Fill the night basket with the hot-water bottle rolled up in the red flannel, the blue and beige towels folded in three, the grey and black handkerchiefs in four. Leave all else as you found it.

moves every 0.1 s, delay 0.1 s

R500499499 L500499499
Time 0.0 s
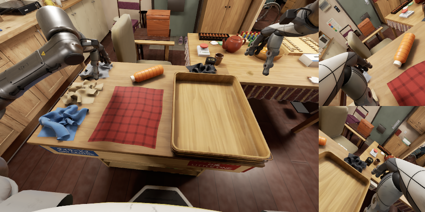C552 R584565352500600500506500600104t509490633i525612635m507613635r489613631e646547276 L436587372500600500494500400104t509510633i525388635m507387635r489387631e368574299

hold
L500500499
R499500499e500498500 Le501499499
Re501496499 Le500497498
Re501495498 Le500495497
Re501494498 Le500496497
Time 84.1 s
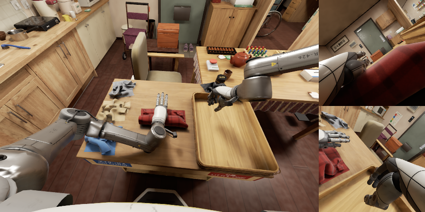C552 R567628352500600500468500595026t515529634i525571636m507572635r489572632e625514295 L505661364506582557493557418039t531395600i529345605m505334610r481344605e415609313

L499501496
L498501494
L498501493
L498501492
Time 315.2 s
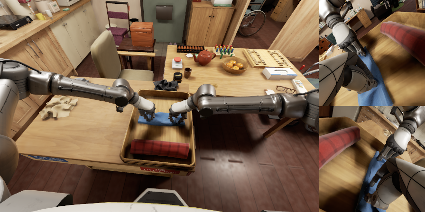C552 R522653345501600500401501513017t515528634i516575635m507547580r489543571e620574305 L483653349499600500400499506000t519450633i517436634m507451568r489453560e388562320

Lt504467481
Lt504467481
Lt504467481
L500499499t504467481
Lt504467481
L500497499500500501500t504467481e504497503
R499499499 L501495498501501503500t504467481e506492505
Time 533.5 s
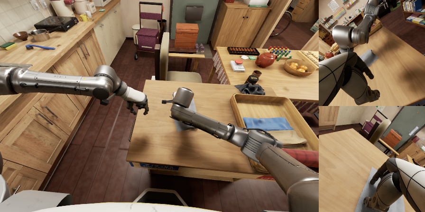C552 R523657374500600501506499600022t514525634i517577635m507548580r489544571e593618294 L475631342500600500400500499018t515473634i516425636m507454580r489456571e374554309

Rt501504500i500495500
R500502499
Rt501504500i500495500
Rt501504500i500495500
R501502500i500495500
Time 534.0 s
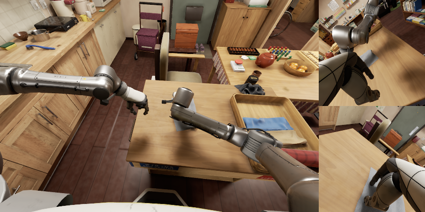C552 R523657374500600501506499600016t515528634i517572636m507547580r489544571e593618295 L475631342500600500400500499018t515473634i516425636m507454580r489456571e374554309

Rt501504500i500495500
Ri500494500
Rt501504500i501494500
Rt501504500i501494500
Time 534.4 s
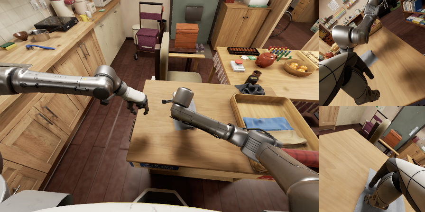C552 R523657374500600501506499600009t515531634i517566636m507548580r489544571e593618295 L475631342500600500400500499018t515473634i516425636m507454580r489456571e374554309

Rt501504500i501494499
Rt501504500i501493499
Rt501504500
Ri500496500
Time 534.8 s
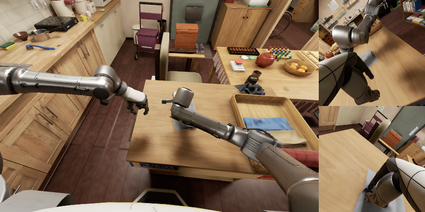C552 R523657374500600501506499600001t516535634i518558635m507548580r489544571e593618295 L475630342500600500400500499018t515473634i516425636m507454580r489456571e374554309

Rt501504500i500497500
Rt501504500i501496500
Rt501505500i501496499
R501502499t501505500i501496499
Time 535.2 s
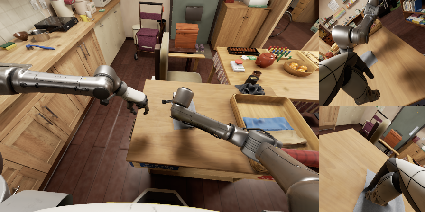C552 R523657374500600501506499600000t516538634i519555635m507548580r489544571e593618295 L475631342500600500400500499018t515473634i516425636m507454580r489456571e374554309

Rt500502500i500499500
Rt501515495i502485494m500499498r500500498
Rt503529487i505471485m500500496r500500497
R501502499t505539481i508463478r500500497
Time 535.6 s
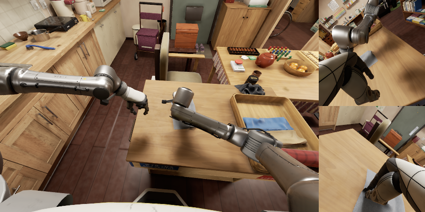C552 R523657374500600501506499600000t517539634i518554635m507547578r489544570e593618295 L475631342500600500400500499018t515473634i516425636m507454580r489456571e374554309

Rt505538481m500500497r500500497
Rt505538481m500500497r500500497
Rt505538481m500500497r500500497
Rt505538481m500500497r500501497
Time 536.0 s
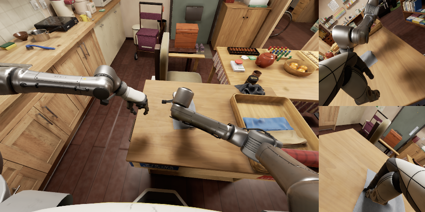C552 R523657374500600501506499600000t517540634i518554635m507547574r489544566e593618295 L475630342500600500400500499018t515473634i516425636m507454580r489456571e374554309

Rt505538481m500500497r500501497
Rt505538481m500500497r500501497
R501502500t505538481m500500497r500501497
Rt505538481m500501497
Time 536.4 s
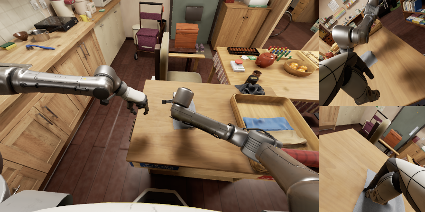C552 R523657374500600501506499600000t517540634i518554635m507547570r489545562e593618295 L475630342500600500400500499018t515473634i516425636m507454580r489456571e374554309

Rt505538481r500501499
R501502499t505538481r500501499
Rt505538481
Rt505538481
Rt505538481
Rt505538481
R501503499t505538481
Rt505538481
R501502499t505538481
Rt505538481i508463477
Rt505538481
Rt505538481
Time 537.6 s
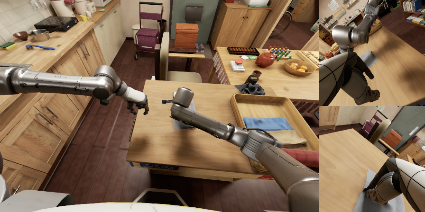C552 R523657374500600501506499600000t517540634i518554635m507548568r489546560e593618295 L475630342500600500400500499018t515473634i516425636m507454580r489456571e374554309

Rt505538481
Rt505538481
Rt505538481
Rt505538481
R501501499t505538481
R501498499t505538481
R502495500t505538481
R502492500500500500500t505538481
R503489499t505538481
R504488499t505538481
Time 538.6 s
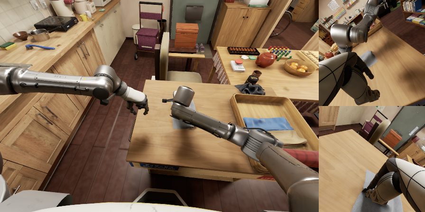C552 R524654374500600501506499600000t517540634i518554635m507548568r489546560e593617295 L475630342500600500400500499018t515473634i516425636m507454580r489456571e374554308

R506489500499500500500t505538481
R508490501t505538481
R509492501t505538481
R510494500t505538481
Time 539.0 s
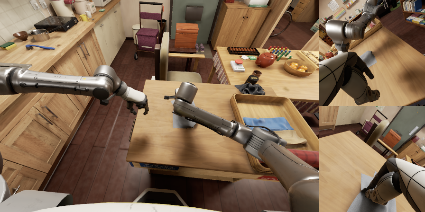C552 R527650375500600500506500600000t517540634i518554635m507548568r489546560e595615296 L475630342500600500400500499018t515473634i516425636m507454580r489456571e374554309

R512495500t505538481
R512495500t505538481
R511496501t505538481
R511498501t505538481
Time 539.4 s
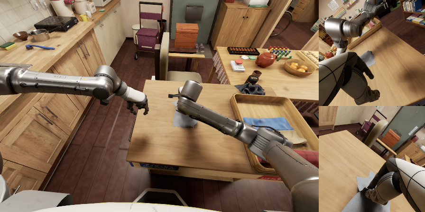C552 R531648375500600500506500600000t517540634i518554635m507548568r489546560e599614295 L475630342500600500400500499018t515473634i516425636m507454580r489456571e374554309

R510499500t505538481
R508499499t505538481
R506499500t505538481
R504499500t505538481
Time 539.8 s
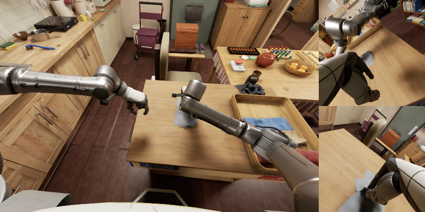C552 R535648376500600500506500600000t517540634i518554635m507548568r489546560e601614294 L475630342500600500400500499018t515473634i516425636m507454580r489456571e374554309

Rt505538481
R501499499t505538481e502497502
Rt505538481
Rt505538481
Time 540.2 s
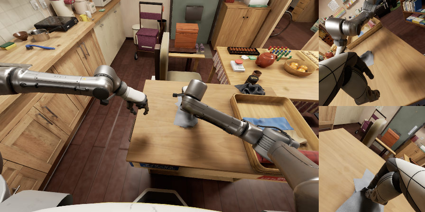C552 R535648376500600500506500600000t517540634i518554635m507548568r489546560e602613294 L475630342500600500400500499018t515473634i516425636m507454580r489456571e374554309

Rt505538481
Rt505538481
R500500499t505538481
R500501499t505538481
R500503499t505538481
R499505498t505538481
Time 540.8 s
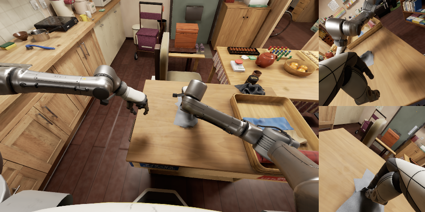C552 R535649376500600500506500600000t517540634i518554635m507548568r489546560e602613294 L475630342500600500400500499018t515473634i516425636m507454580r489456571e374554309

R498507498t505538481
R497508499t505538481
R497508499t505538481
R496507498t505538481
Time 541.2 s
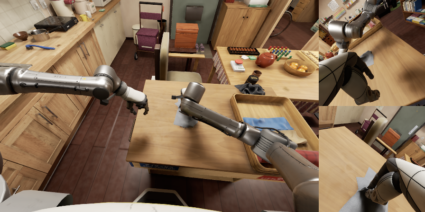C552 R534653376500600500506500600000t517540634i518554635m507548568r489546560e600615293 L475630342500600500400500499018t515473634i516425636m507454580r489456571e374554309

R495506498t505538481
R495504498t505538481
R496503499t505538481
R498503499t505538481
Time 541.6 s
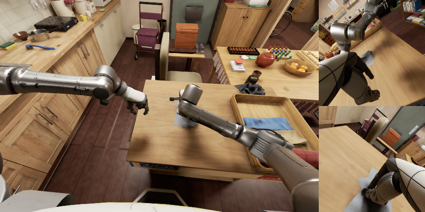C552 R532655375500600500506500600000t517540634i518554635m507548568r489546560e598616293 L475630342500600500400500499018t515473634i516425636m507454580r489456571e374554309

R499502499t505538481
Rt505538481
R500499498t505538481
Rt505538481
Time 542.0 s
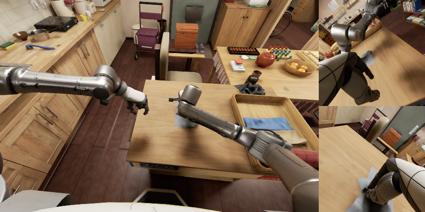C552 R531656375500600500506500600000t517540634i518554635m507548568r489546560e598616293 L475630342500600500400500499018t515473634i516425636m507454580r489456571e374554309

Rt505538481
Rt505538481
Rt504533484i507468482m500500501r500500501
Rt501514493i502489494m500499505r500498505
Rt498491499i498517501m500498508r500497507
Rt497483500i498523500m500500507r500499506
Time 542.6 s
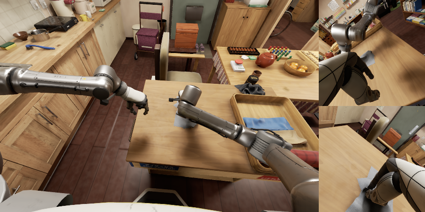C552 R531656375500600500506500600000t517540633i518556635m507547573r489544565e598616293 L475630342500600500400500499018t515473634i516425636m507454580r489456571e374554309

Rt497480501i498526500m500500503r500499506
Rt498489501i499513500m500500502r500500505
Rt500497500i500503500m499500502
Rm499500504r500500501
